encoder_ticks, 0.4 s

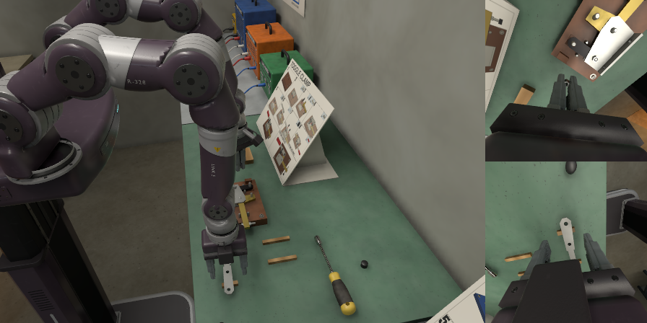R joints 10 61 23 100 -2 -5 85, 371 -244 59, 1 0 -100, -100 5 -1, 63. L joints -9 56 32 76 -1 15 125, 455 124 82, 0 0 -100, -91 -42 0, 9. Torso joints 926. Base. Camera 359 -769 758, 10 80 -59, 99 -16 -6
2165,2747,2313,3189,2022,1986,3011,63,1941,2689,2412,2915,2039,2224,3473,9,926,0,0,2048

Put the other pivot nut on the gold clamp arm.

2165,2747,2312,3189,2021,1986,3013,63,1798,2714,2396,2884,2039,2246,3727,0,926,0,0,2048
